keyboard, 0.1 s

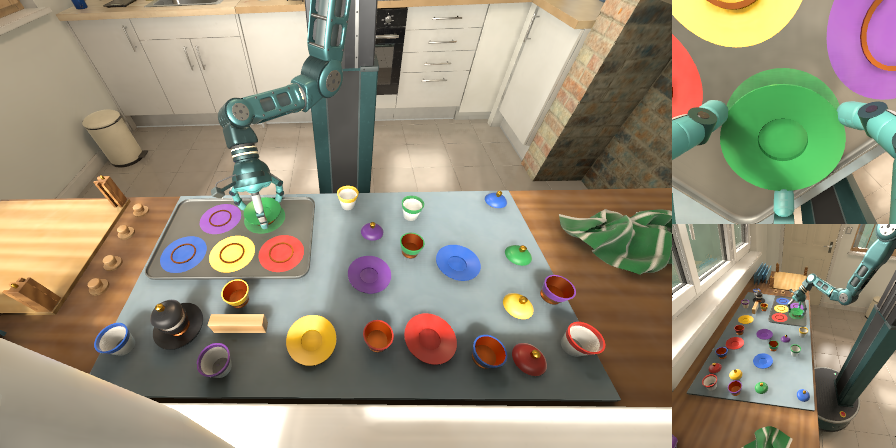R -221 573 564, 0 100 0, -27 0 96, 95, tips 0 -57 153, 47 27 153, -48 27 152. Base. Camera 628, -3 75 66, 100 4 0

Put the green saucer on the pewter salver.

> a1 f3 s1 x15 middle 0 1 0
